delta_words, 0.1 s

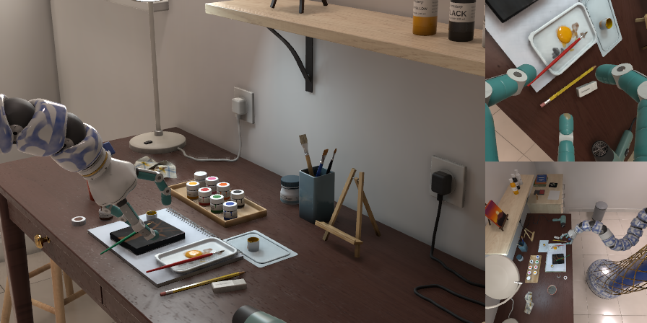R -184 580 1341, 49 79 36, 83 -31 -46, 70, tips 0 -43 147, 37 21 146, -37 22 147. Camera 711, -1 33 94, 100 2 0

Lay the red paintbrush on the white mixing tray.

R left 1 up 7 tipnear 1 tipleft 1 open 1t500500500i500501500m500500500
